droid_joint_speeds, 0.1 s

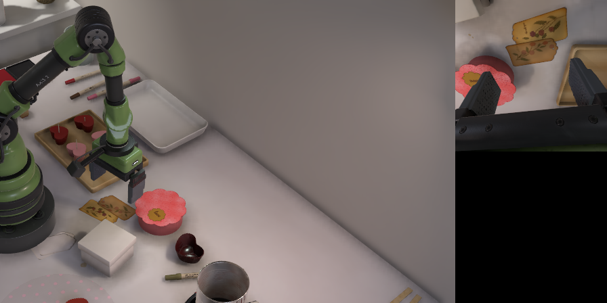R joints 28 41 136 -5 6 143, 193 -103 78, -3 1 -100, -20 98 1, 94. Camera -448 -1016 1157, 55 52 -66, 73 -67 8

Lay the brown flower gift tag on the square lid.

[0.00, 0.00, 0.00, -0.02, 0.00, 0.02, 0.00]
